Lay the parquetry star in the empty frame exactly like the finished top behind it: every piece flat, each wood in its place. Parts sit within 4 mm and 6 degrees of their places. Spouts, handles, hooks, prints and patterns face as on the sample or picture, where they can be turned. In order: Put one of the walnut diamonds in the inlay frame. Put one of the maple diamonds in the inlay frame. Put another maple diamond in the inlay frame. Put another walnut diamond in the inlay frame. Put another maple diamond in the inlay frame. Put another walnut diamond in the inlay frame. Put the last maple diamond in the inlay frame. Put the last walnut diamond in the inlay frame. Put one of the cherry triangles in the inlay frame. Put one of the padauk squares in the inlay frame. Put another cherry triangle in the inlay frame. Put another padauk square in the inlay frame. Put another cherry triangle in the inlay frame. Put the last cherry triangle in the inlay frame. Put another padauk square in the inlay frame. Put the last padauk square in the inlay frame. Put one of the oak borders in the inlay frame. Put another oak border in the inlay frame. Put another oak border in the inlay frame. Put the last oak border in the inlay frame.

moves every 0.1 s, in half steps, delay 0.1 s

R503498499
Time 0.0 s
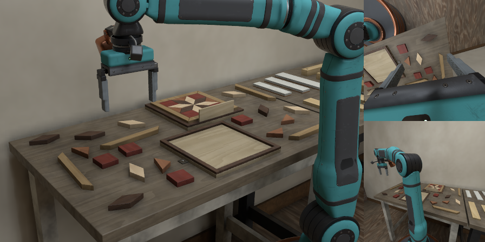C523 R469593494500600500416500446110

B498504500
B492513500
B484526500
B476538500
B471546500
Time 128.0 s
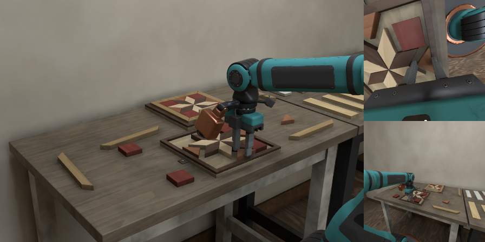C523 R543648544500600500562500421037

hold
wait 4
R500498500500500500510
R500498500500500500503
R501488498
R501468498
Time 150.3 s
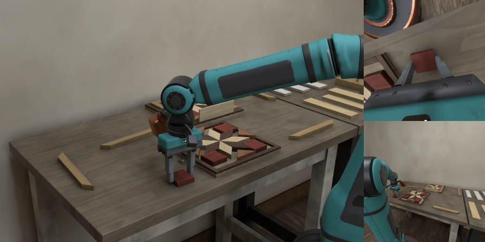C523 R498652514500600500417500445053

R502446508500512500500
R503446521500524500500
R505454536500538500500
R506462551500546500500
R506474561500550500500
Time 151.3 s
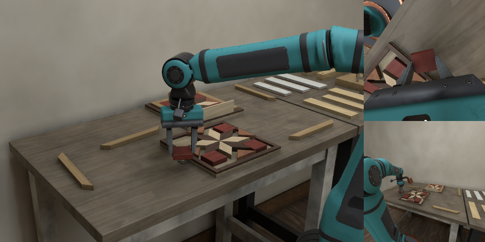C523 R499641530500600499401500486053

R507498571500552500500
R507498571500552500500
R507498571501552498500
R507498571501552498500
R508498569501552498500
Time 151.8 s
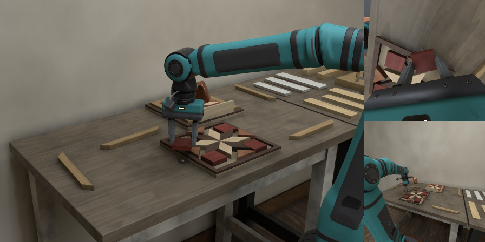C523 R500641544500600499402500521053

R507498568502552501500
R506500570502552501500
R507500571502552501500
R507502571500552500500
R508504569500550500500
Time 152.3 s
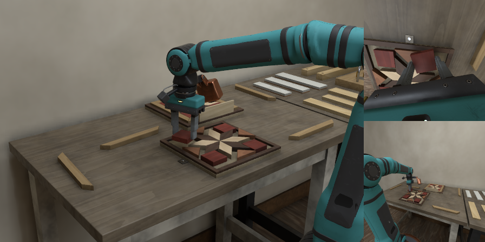C523 R501641559500600500418500557053

R505508560501548498500
R506510546501542498500
R503508528501530498500
R503504514500518500500
hold
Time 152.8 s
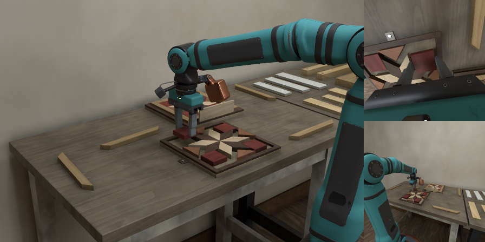C523 R502643569500600500437500577053

hold
hold
hold
R503512499
R503524499
R504530500
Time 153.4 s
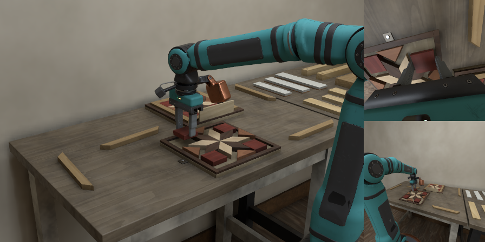C523 R502644569500600500439500579053

R504528500500500500507
R504520500
R503514499
hold
hold
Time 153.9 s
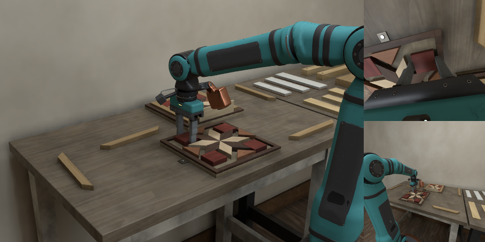C523 R502649570500600500439500579054

hold
hold
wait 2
R501498498500500500510
R501498498500500500503
R501488498
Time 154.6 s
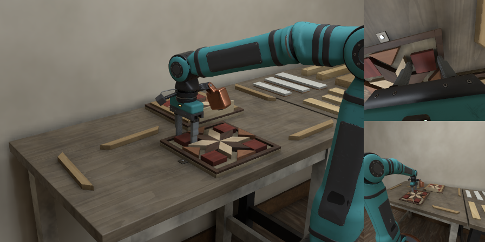C523 R502649570500600500439500579064

R503468499
R486454503
R456450510502498501500
R420460518502496501500
R395474524500496500500
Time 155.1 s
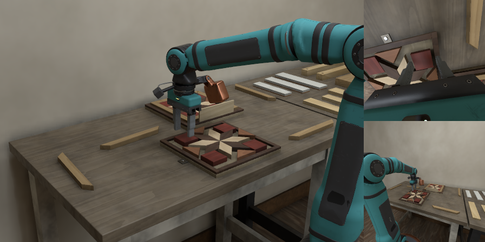C523 R499643570500600500438500579057

R380486526500494500480
R374494527
R372500526500494500500
R374504527
R385510524499494502500
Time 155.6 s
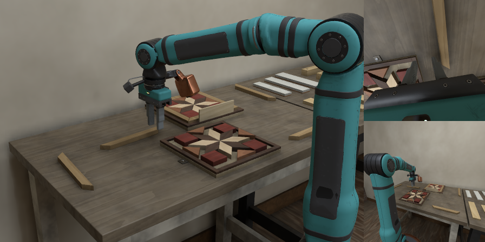C523 R476641576501600500436500577037

R404516520
R432518514501496503500
hold
hold
R497498501
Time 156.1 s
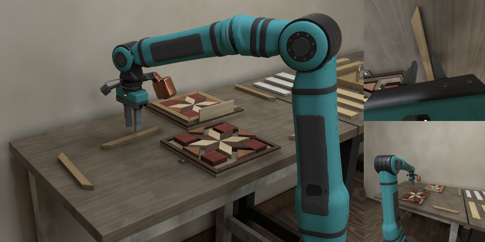C523 R460644579500600500434500575037

hold
hold
hold
hold
R503496502
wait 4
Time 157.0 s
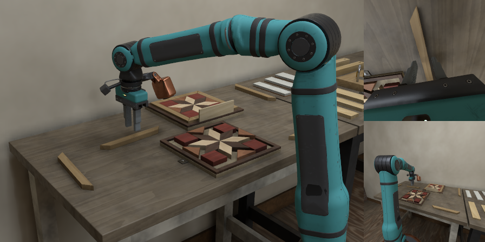C523 R460644579500600500434500575037

R501514498
R501528498
R501538498
R503538499
R503528499
hold
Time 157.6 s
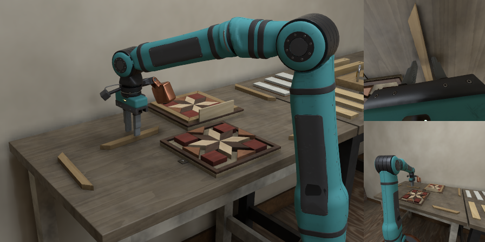C523 R459649579500600500434500575037

hold
R503500499
R503498499500500500463
hold
hold
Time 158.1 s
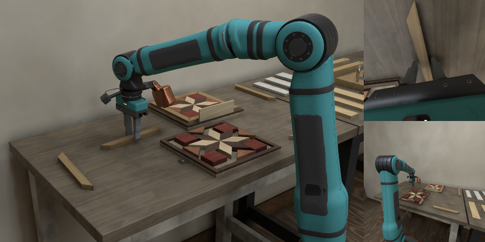C523 R460651579500600500434500575035

hold
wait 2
R503478499
R504460498500498500500
R510446492500488500500
R520444484500474500500
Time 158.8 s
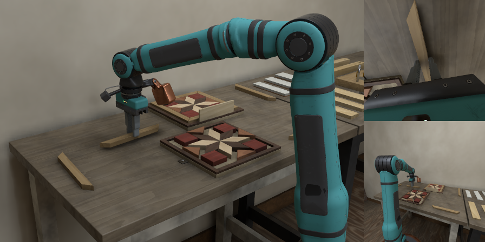C523 R460649579500600500433500574022

R533452474500462500500
R543462466500454500500
R552472459500450500500
R554482456500448500500
R556490453500448500500
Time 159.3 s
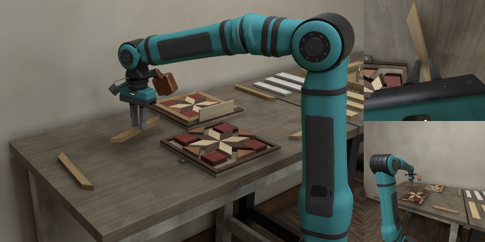C523 R466641574500600500416500554022

R557494451500448500500
R557496451500448500500
R558496454500448500500
R558498454500448500500
R556498453500448500500
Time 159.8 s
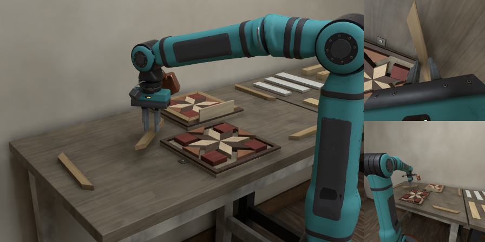C523 R477640565500600500402500522022

R557498451500448500500
R556496453500448500500
R558498454500448500500
R558498454498448499500
R558498454498448499500
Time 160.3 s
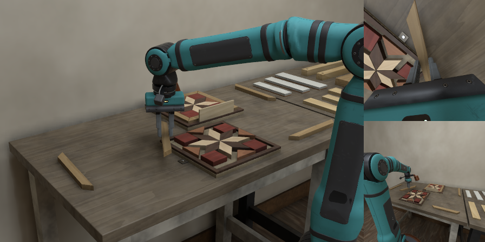C523 R487640556500600501401500486022

R557500451500448500500
R557502451499448502500
R556506453499448502500
R547508459500450500500
R539510468500456500500
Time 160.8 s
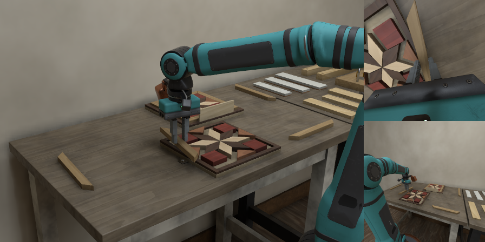C523 R498641547500600500412500453022

R524506480500468500500
hold
hold
hold
R501498498
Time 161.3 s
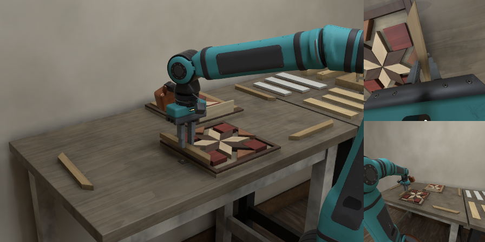C523 R502642543500600500421500438022

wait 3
R501498498
hold
R499500497
hold
R501498498
hold
hold
R503508499
R505518503
R512520507
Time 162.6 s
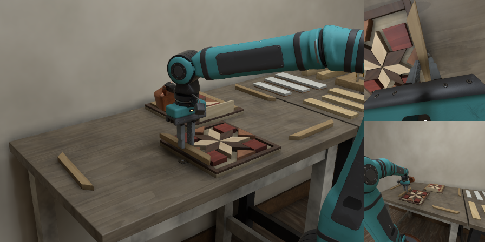C523 R502643543500600500421500438022

R519514515
R525506516
R527502517
R524500515
R519500512501500498507
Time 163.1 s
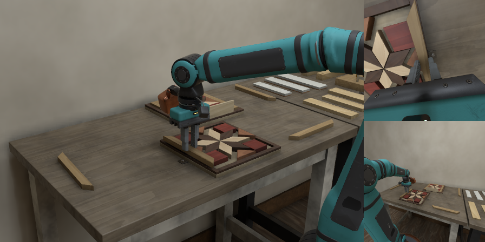C523 R505646545500600500421500438022

R512506507
R505510503
R502510501
hold
hold
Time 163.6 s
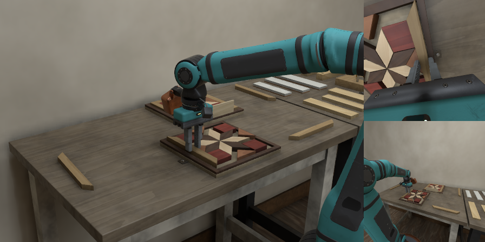C523 R507647548500600500421500438023

hold
hold
R503498499499500502510
hold
R503490499
R501472498
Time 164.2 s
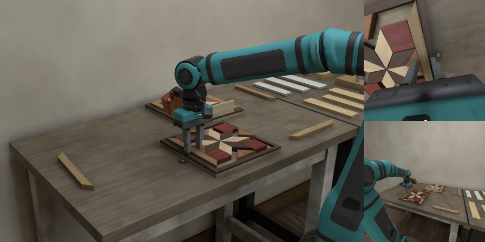C523 R507648548500600500421500438033

R481460493
R445458482500500500493
R406468473500502500500
R376482464
R362490460500504500511
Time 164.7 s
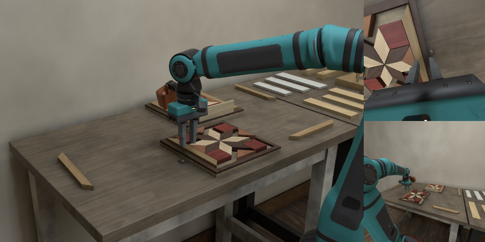C523 R501642546500600500421500439026

R357494457500504500500
R355498456500504500500
R354498455500504500500
R352500456499506502500
R352498456
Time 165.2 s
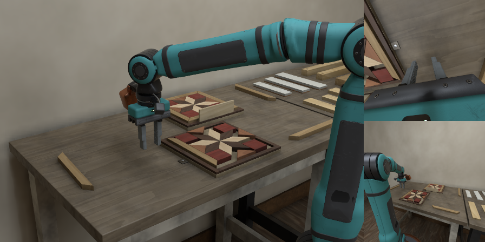C523 R474641538501600500420501441037

R354498457499504502500
R354498457499504502500
R354500457499504502500
R354504457499504502500
R368510462499504502500
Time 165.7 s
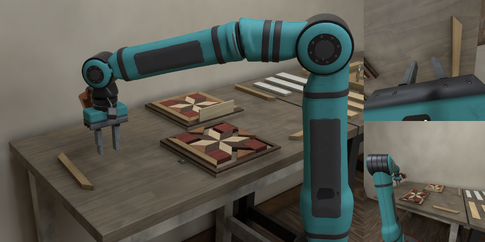C523 R448641531501600500418501443037

R390518468501504503500
R423518475501504503500
R456512487
R481504493
hold
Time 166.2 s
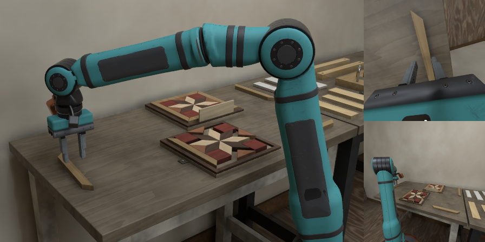C523 R424644524500600500416500445037

R501498498500500500500
hold
hold
R501512498
R501528498
R501538498
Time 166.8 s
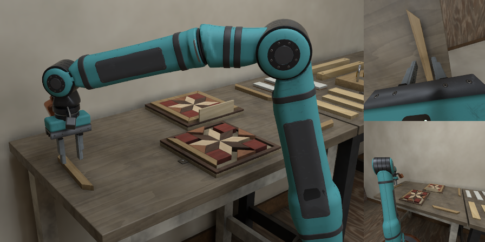C523 R423645524500600500416500445037

R502538501
R503528499
hold
hold
hold
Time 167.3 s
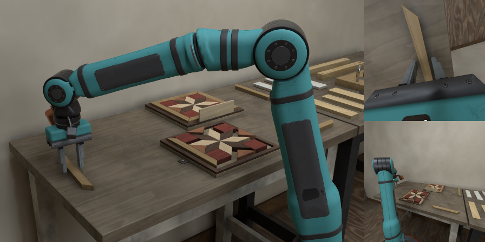C523 R423652524500600500416500445037

R502498501500500500463
hold
hold
hold
hold
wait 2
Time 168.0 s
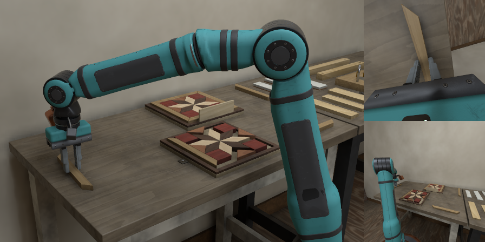C523 R423652524500600500416500445022

hold
R504496500
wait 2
R503478499
R507458500500502500500
R534438503500512500500
R570430506500526500500
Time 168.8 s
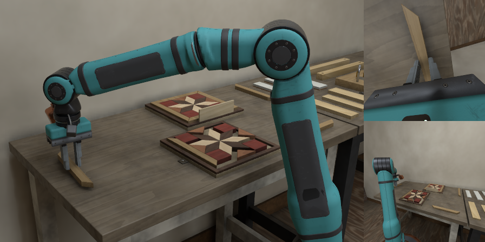C523 R424649524500600500416500446022

R610442510500538500500
R636462513500546500500
R651482515500548500500
R657492517500550500500
R660496516500550500500
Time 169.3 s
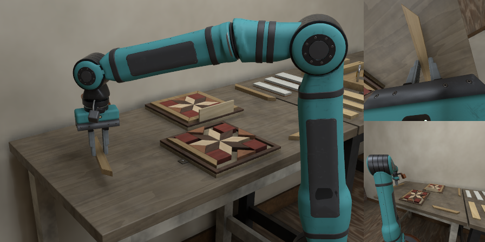C523 R445641526500600500405500470022

R660498516501552498500
R661498514501552498500
R660498516501552498500
R660498516500552500500
R662498517500552500500
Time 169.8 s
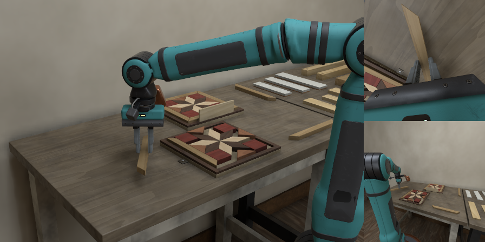C523 R476640530500600500400500504022

R662498517501552498500
R663498516501550498500
R661498514501550498500
R660498516501552498500
R660498516501552498500
